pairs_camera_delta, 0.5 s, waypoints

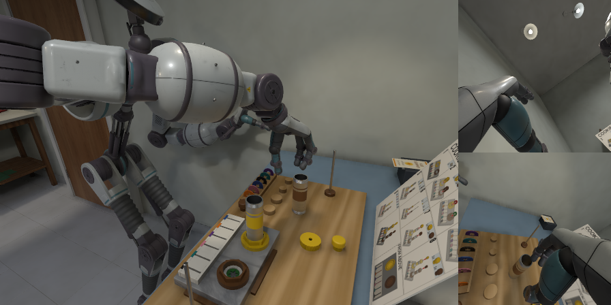R 172 36 738, 5 92 40, 90 -21 39, 54, tips 21 21 153, 34 95 155, 9 96 154. L 160 -169 1094, 87 17 -47, 8 88 48, 119, tips 21 14 152, 30 -130 154, 6 -130 154. Base. Camera 543, -5 -91 -40

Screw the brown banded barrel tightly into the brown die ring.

R: position x=+35 y=-6 z=+37 rotation rx=-1.5 ry=-32.5 rz=-14.3 grip=+1 thumb thumb_x=+0 thumb_y=+0 thumb_z=+0 index index_x=+0 index_y=+0 index_z=+0 middle middle_x=+0 middle_y=+0 middle_z=+0 | L: position x=+0 y=+0 z=+0 thumb thumb_x=+0 thumb_y=+0 thumb_z=+0 index index_x=+0 index_y=+0 index_z=+0 middle middle_x=+0 middle_y=+0 middle_z=+0
